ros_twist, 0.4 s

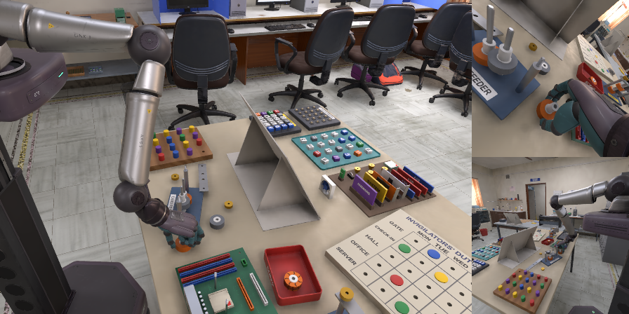R 479 -106 19, 0 0 -100, 96 27 0, 37, tips 15 18 124, 24 71 125, 7 70 126, -10 40 64, -21 39 58. Camera 604 -729 749, 1 82 -57, 100 1 4

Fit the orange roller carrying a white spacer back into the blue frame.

twist: {linear: {x: 0.000, y: 0.000, z: 0.054}, angular: {x: 0.00, y: 0.00, z: 0.00}}
gripper: {position: 0.022}
thumb: {thumb_x: 0.001, thumb_y: 0.007, thumb_z: -0.002}
index: {index_x: -0.001, index_y: -0.009, index_z: -0.002}
middle: {middle_x: 0.000, middle_y: -0.007, middle_z: -0.002}
ring: {ring_x: 0.000, ring_y: 0.000, ring_z: -0.006}
little: {little_x: 0.000, little_y: 0.002, little_z: -0.006}
